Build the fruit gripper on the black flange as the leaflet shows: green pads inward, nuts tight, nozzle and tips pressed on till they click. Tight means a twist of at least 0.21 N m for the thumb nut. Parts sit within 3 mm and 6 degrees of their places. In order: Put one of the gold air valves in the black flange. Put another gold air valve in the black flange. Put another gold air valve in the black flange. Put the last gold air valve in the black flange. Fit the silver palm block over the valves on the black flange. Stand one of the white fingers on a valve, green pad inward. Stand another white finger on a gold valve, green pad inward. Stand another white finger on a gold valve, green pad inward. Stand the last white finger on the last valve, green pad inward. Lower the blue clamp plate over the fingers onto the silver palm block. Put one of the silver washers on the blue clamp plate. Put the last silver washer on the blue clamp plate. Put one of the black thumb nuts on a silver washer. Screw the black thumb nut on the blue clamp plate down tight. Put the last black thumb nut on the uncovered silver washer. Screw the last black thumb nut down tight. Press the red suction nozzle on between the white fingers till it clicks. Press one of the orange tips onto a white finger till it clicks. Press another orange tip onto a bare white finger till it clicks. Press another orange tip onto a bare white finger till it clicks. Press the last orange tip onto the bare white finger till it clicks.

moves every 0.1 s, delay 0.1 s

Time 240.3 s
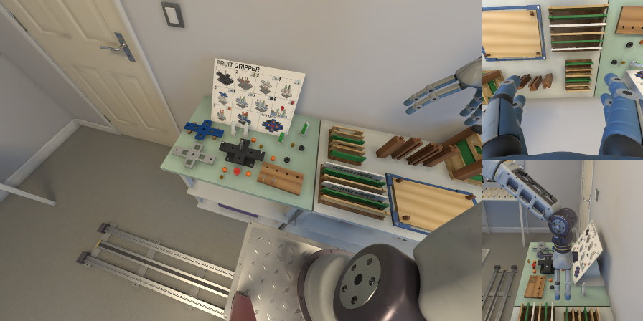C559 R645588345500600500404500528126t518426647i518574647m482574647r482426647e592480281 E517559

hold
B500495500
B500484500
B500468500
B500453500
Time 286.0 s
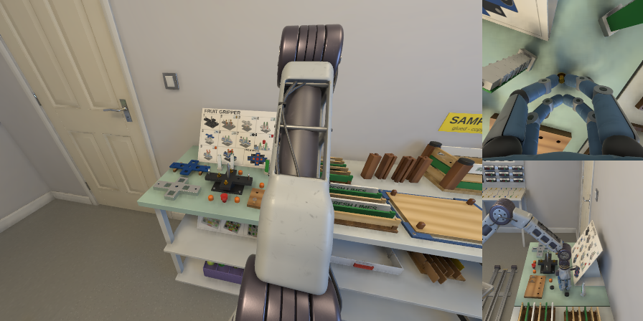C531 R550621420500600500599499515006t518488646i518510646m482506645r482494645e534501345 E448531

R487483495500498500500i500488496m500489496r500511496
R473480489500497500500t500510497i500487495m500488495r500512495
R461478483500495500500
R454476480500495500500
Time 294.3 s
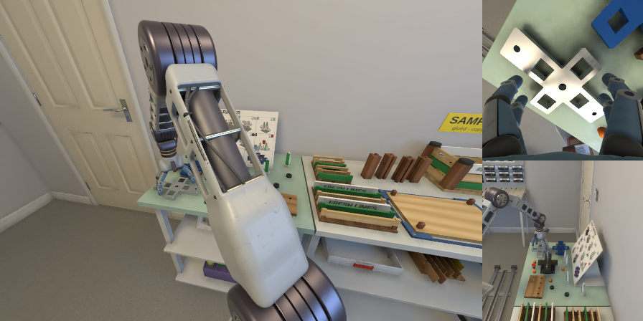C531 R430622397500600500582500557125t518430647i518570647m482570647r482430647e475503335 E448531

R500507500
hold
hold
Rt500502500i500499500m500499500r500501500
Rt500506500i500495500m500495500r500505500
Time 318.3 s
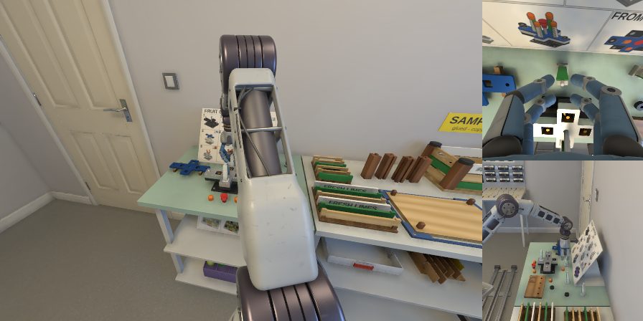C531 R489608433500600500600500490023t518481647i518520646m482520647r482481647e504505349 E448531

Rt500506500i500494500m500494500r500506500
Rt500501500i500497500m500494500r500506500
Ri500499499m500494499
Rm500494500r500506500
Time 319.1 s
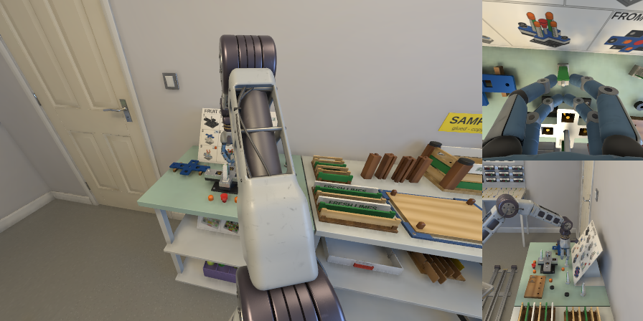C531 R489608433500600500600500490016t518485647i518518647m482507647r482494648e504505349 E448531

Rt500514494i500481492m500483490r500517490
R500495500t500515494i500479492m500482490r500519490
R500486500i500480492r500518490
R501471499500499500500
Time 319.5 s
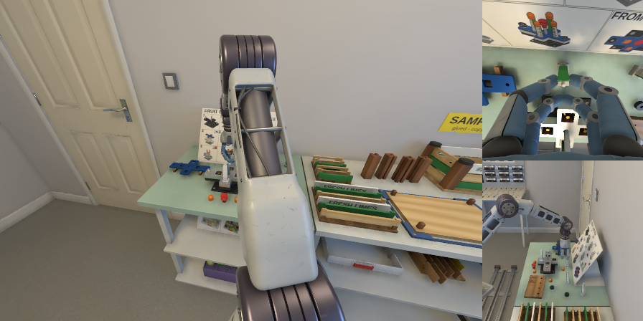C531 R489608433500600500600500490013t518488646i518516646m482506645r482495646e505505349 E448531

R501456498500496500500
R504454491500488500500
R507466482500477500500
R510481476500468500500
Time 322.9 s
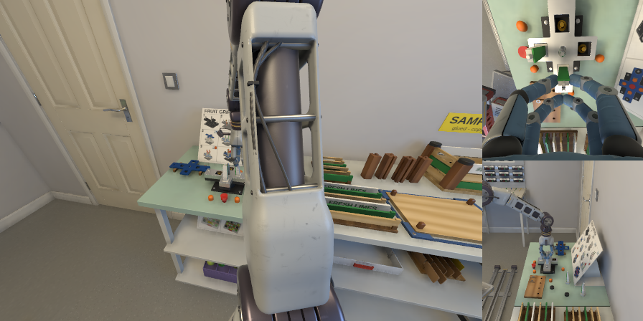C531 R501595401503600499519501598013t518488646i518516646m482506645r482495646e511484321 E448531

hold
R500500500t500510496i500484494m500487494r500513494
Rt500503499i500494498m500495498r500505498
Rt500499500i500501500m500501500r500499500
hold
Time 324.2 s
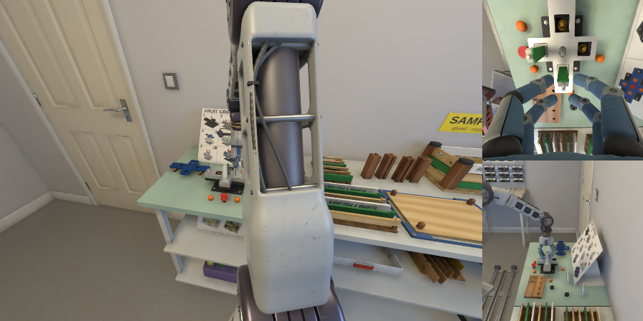C531 R501595401503600499519501598029t518480647i518524647m482519646r482482646e511484321 E448531

Ri500497500
Ri500497500r500499500
R500498500i500497500
R500491500
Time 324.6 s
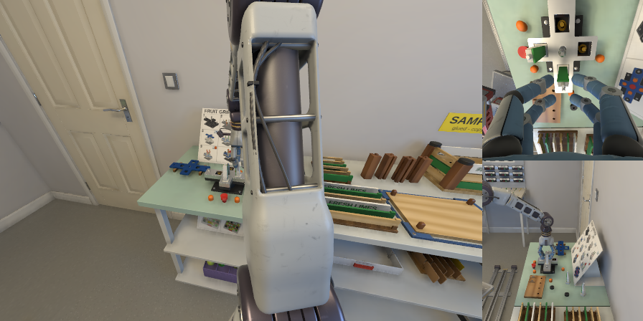C531 R501594401503600499519501598026t518480647i518521647m482519646r482480646e511484321 E448531

R501483501
R507473504500501500500
R515469510500503500500
R528484520500506500500
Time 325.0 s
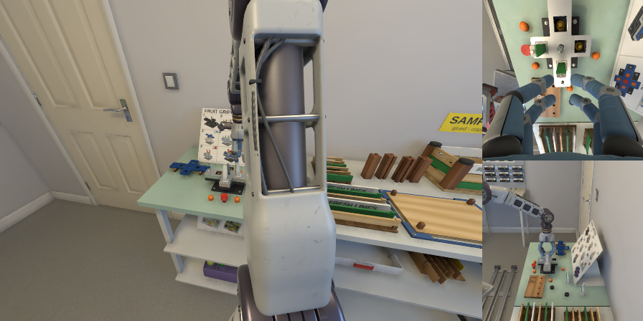C531 R504584403503600499520500598025t518480647i518520647m482519646r482480646e513482318 E448531

R539508529500508501500
R546523533500509501500
R547524533501510501500
R545523532501509501500
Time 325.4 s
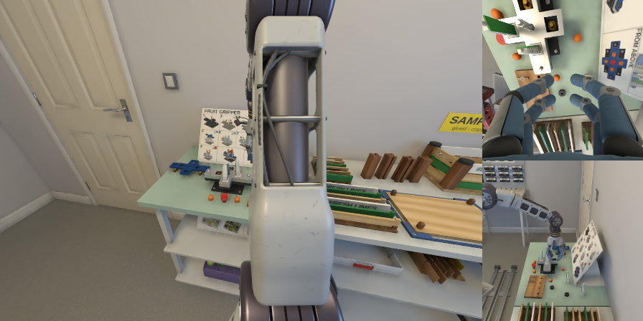C531 R521590416502600499532501595024t518480647i518520647m482519646r482480646e519488330 E448531

R542522529501508500500
R535520524501507500500
R527518518501506500500
R515515511
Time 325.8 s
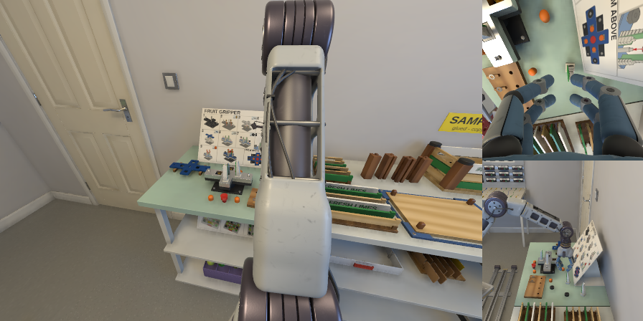C531 R536599426500600499542501591024t518480647i518520647m482519646r482480646e526496341 E448531

R506512505
R501506501
R500502499500500500500
hold
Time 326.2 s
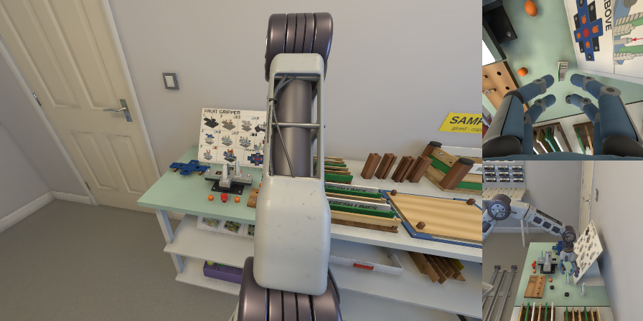C531 R537602427501600499543500590024t518480647i518520647m482519646r482480646e527498343 E448531

hold
hold
R501508499500502500500
R501516497500504500500
R501518497500504500500
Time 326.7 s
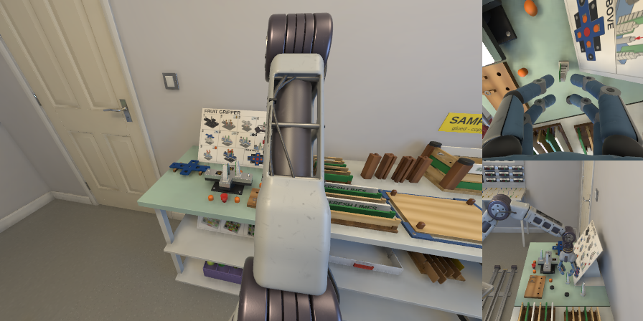C531 R537605427500600499545500589024t518480647i518520647m482519646r482480646e527499343 E448531

R500514499
R500508500
R500503500
hold
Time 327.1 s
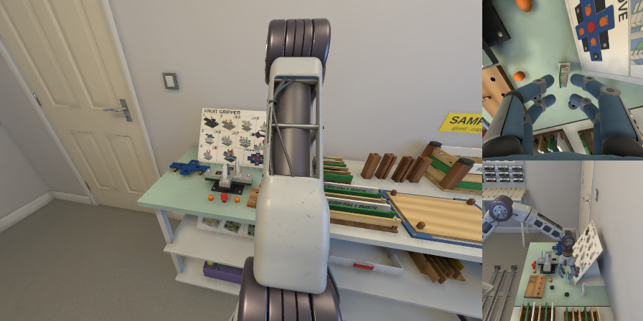C531 R537609426500600499547500588024t518480647i518520647m482519646r482480646e527500345 E448531

hold
Rt500502500i500498500m500499500r500501500
Rt500505500i500495500m500496500r500504500
hold
Rt500505500i500495500m500496500r500504500
Rt500505500i500495500m500496500r500504500
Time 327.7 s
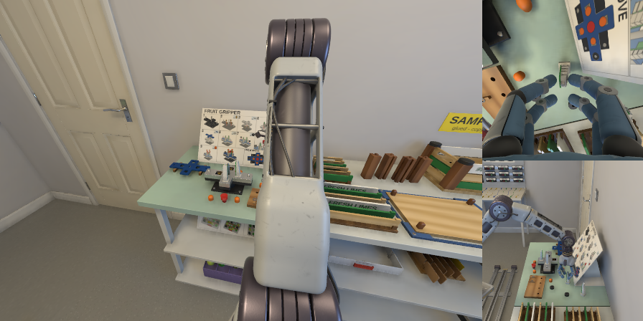C531 R537609426500600499547500588016t518484647i518516647m482516646r482483646e527499345 E448531

Rt500505500i500495500m500496500r500504500
Rt500505500i500495500m500496500r500504500
Rt501500500i500499500m500496501r500504501
Ri500500499m500496500r500504500
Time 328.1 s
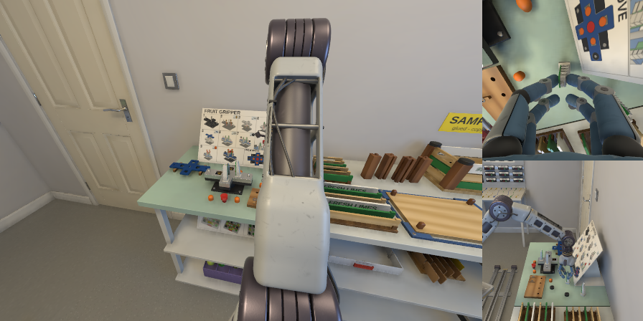C531 R537609426500600500547500588009t518488647i518513647m482511646r482488646e527499345 E448531

Rt500499499m500495500r500505500
Rm500495500r500506500
Rm500495500
Rt500503499i500496498m500497498r500503498
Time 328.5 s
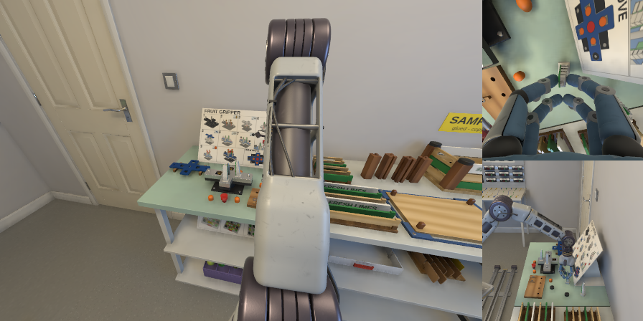C531 R537609426500600499547500588011t518487646i518514646m482507647r482493647e527499345 E448531

Rt500509497i500488495m500490494r500510494
Rt500514494i500481492m500483490r500517490
Rt500514494i500480491m500482490r500518490
R500499500m500483491
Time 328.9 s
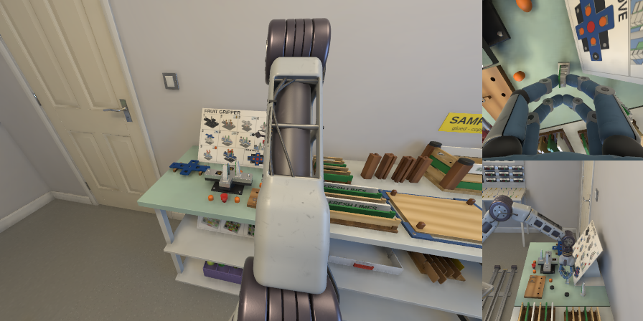C531 R537609426500600499547500588006t518489646i518512646m482505645r482494645e527499345 E448531

R500491500r500517491
R500481500
R497468499500497500500i500481492
R492461498500493500500
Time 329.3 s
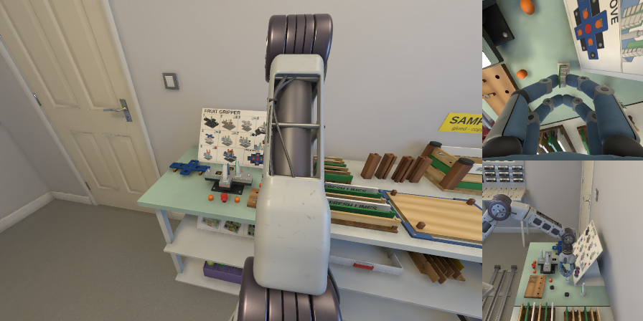C531 R537603426500600500546500589006t518489646i518511646m482505645r482495645e527498343 E448531

R480463496500483500500
R470473493500473500500
R464480491499467500500
R463483490499466500500
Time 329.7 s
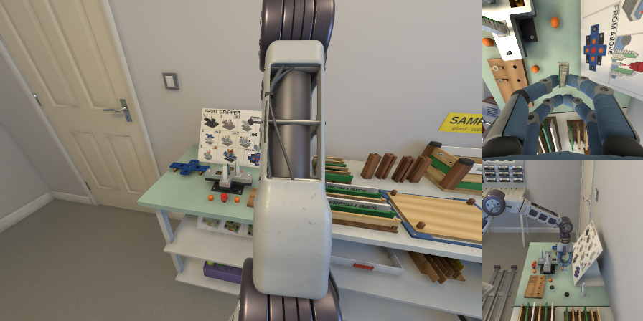C531 R527589424501600500514500599006t518489646i518511646m482505645r482495645e521492335 E448531

R462485491499466501500
R463485491500466501500
R463485491500466501500
R462484490499466500500
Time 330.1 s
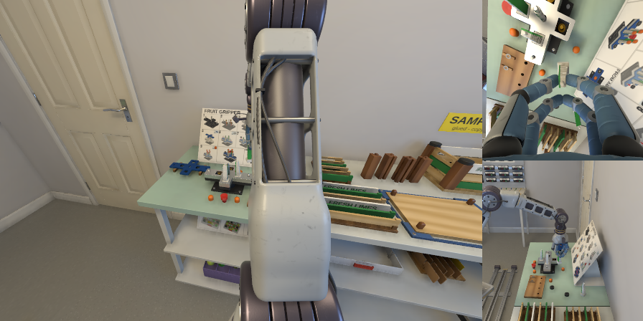C531 R513584420501600500471500596006t518489646i518511646m482505645r482495645e517489332 E448531

R462485490499466500500
R463485491500466501500
R463484491500467501500
R463484491499467501500
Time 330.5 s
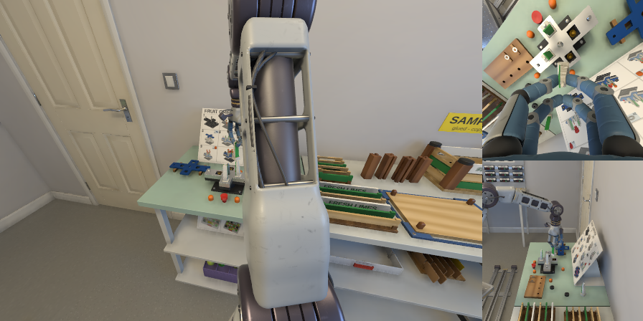C531 R496576415501600500426501567006t518489646i518511646m482505645r482495645e510486326 E448531

R463486490499466500500
R464490491500467500500
R469508492500472501500
R478527494499480501500
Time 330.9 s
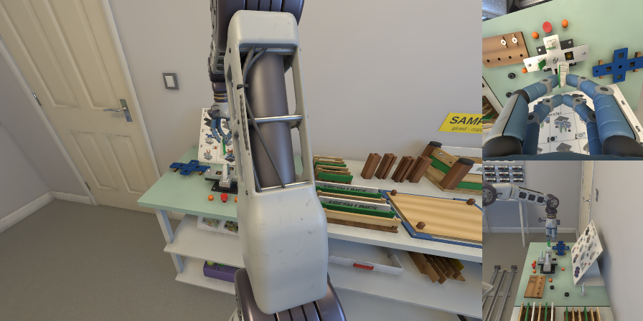C531 R481574412501600500404501528006t518489646i518511646m482505645r482495645e505486324 E448531

R488537497499489500500
R496534499500496500500
R500526500
R501516500
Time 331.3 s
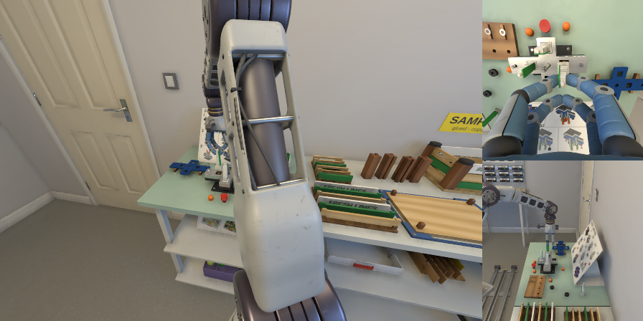C531 R478586411501600499402501518006t518489646i518511646m482505645r482495645e503488326 E448531

R500508500
hold
hold
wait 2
R501502499502500502500
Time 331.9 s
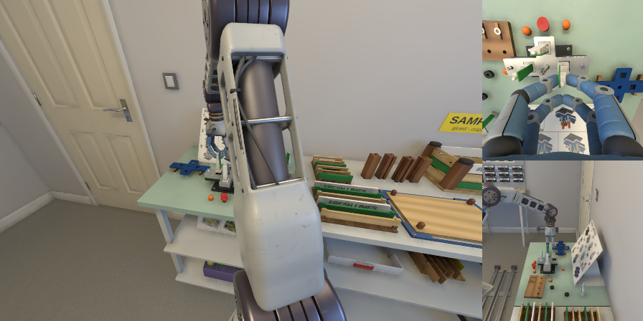C531 R478589411501600499402501518006t518489646i518511646m482505645r482495645e503488328 E448531

R501504498503499504500
R501506498503499503500
R500506499
R500504499
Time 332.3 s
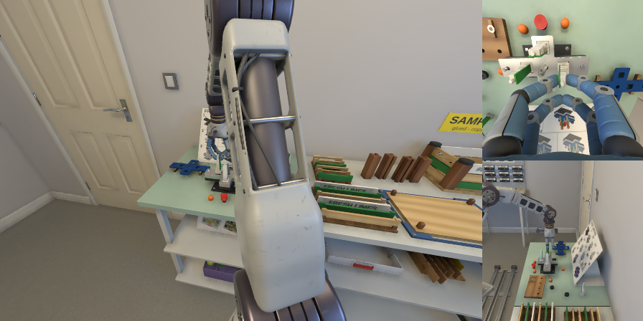C531 R478591410497600503402497517006t518489646i518511646m482505645r482495645e504487326 E448531

hold
hold
R500503500
R500506500
R500507500
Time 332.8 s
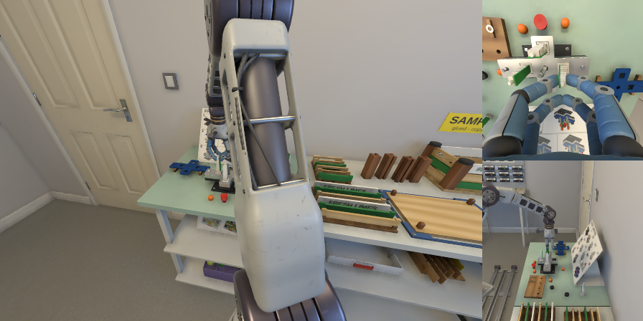C531 R478592410497600503402497517006t518489646i518511646m482505645r482495645e504487326 E448531

R500508500
hold
hold
hold
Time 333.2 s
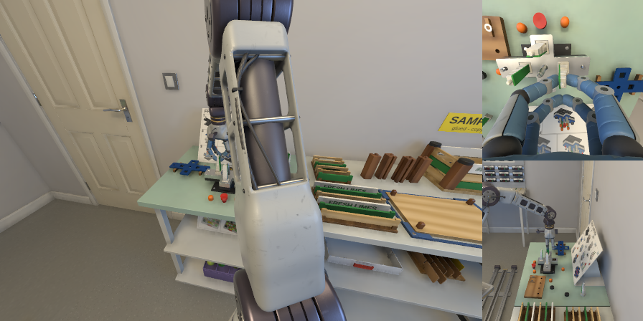C531 R478592410497600503402496517006t518490646i518511646m482505645r482495645e504488327 E448531

R500501499
R500494499
R500490499
R500489499
R500493500
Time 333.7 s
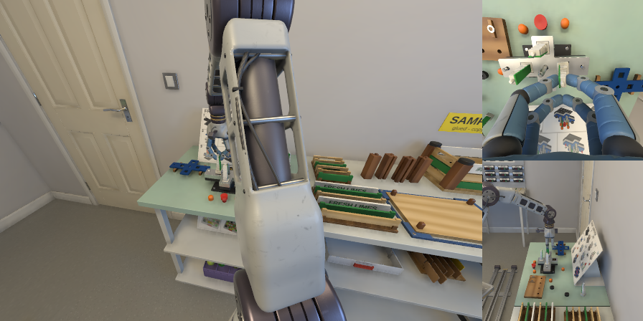C531 R479589410497600503402497517006t518489646i518511646m482505645r482495645e504487325 E448531

hold
hold
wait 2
R500506501499501501500
R500511502
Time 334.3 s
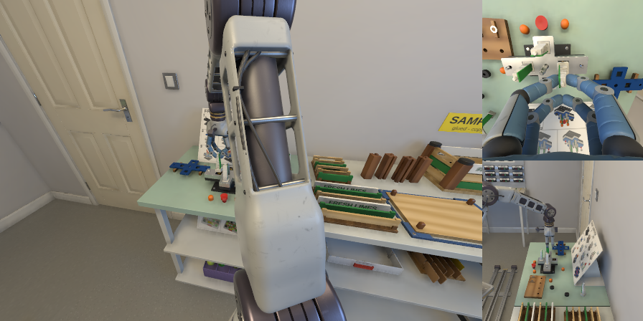C531 R479588410497600503402497517006t518489646i518511646m482505645r482495645e504487325 E448531

R500512502499501501500
R500508500
R500505500
hold
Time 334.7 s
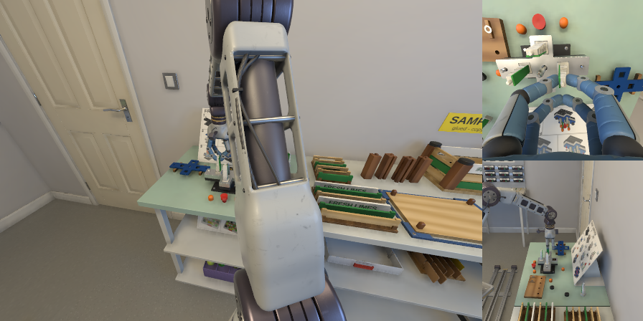C531 R479592411496600501402496519006t518489646i518511646m482505645r482495645e504488328 E448531

hold
hold
R500503500
R500505500
R500506500
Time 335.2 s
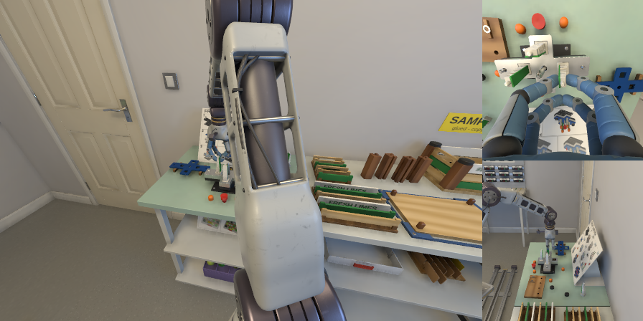C531 R478594411496600501402496519006t518489646i518511646m482505645r482495645e504488328 E448531

R500504500
R500503500
hold
R500500500
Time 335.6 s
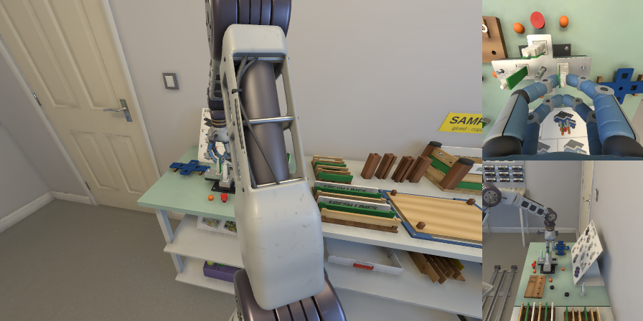C531 R478595411496600502402496519006t518489646i518511646m482505645r482495645e503489329 E448531

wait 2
Rt500506497i500490496m500491496r500509496
Rt500499500i500499500m500499500r500501500
Ri500501500m500501500r500499500
hold
Rt500500499i500501499m500501499r500499499
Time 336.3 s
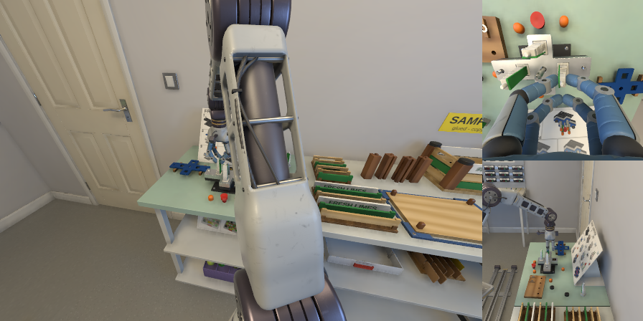C531 R478595411496600501402496519009t518487646i518512646m482507646r482493646e503489329 E448531

Rt500499500i500501500
Rt500495500i500505500m500505500r500495500
Rt500492500i500508500m500511501r500489501
Ri500507500m500511501
Rt500497500i500503500m500508501r500492501
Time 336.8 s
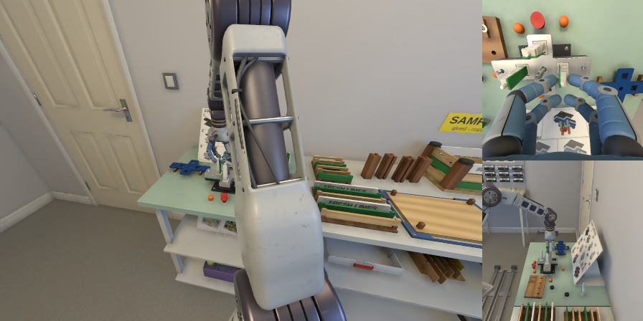C531 R478595411496600501402496519018t518483646i518517646m482511645r482488645e503489329 E448531

Rm500504501
hold
hold
Rm500501500r500499500
R500495500
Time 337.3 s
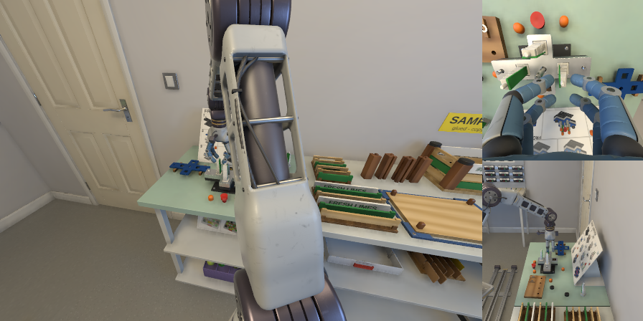C531 R478595411496600501402496519024t518480646i518520646m482519647r482481646e503489329 E448531

R500487500
R503476501500501500500
R509467504500502500500
R523470510500505500500
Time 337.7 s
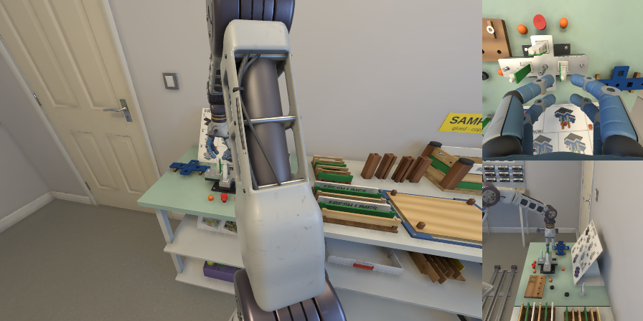C531 R479588411496600501402496520024t518480646i518520646m482520647r482480646e504488327 E448531

R540487517499509499500
R552503522499512499500
R555511523499512500500
R555511524500512500500
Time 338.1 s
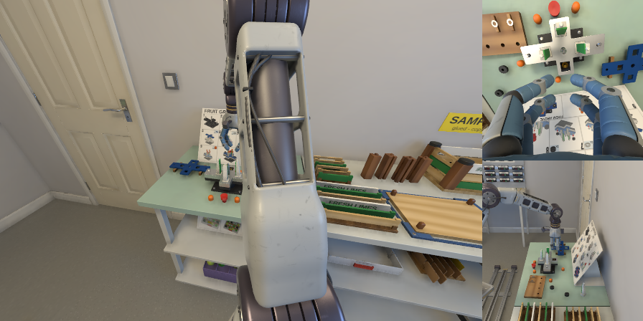C531 R499584420496600501406496534024t518480646i518520646m482520647r482480646e512489331 E448531

R556513524499512499500
R556512523499513499500
R555513524500513499500
R555512524500512499500
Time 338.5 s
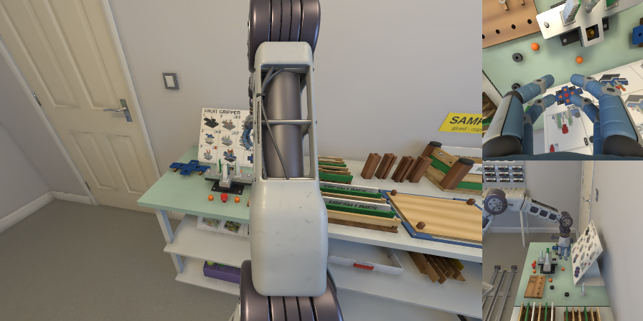C531 R521590430497600500414497550024t518480646i518520646m482520647r482480646e520495340 E448531

R555512524500512499500
R555512523500513499500
R555512523500513499500
R554512523500512499500
